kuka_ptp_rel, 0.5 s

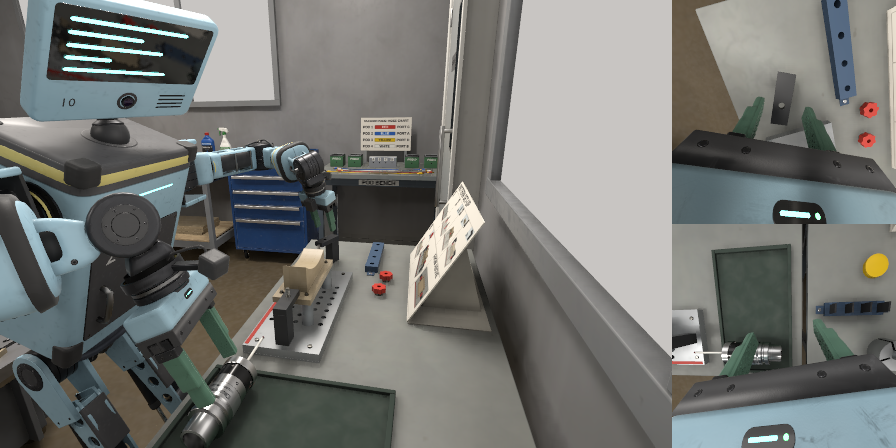R joints 120 71 -89 121 -98 79 40, 479 -328 191, 38 6 -92, 18 -98 1, 78. L joints 114 74 -92 120 -105 95 107, 434 417 133, 14 26 -96, 88 -47 0, 54. Torso joints 452. Base. Camera 714 -667 508, -21 93 -32, 98 21 -2

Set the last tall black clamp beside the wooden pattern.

R: PTP_REL {A1 0.02, A2 -0.06, A3 0.00, A4 0.04, A5 -0.02, A6 0.05, A7 0.09}
L: PTP_REL {A1 -1.34, A2 0.55, A3 -0.54, A4 -1.17, A5 -1.06, A6 -0.99, A7 1.50}
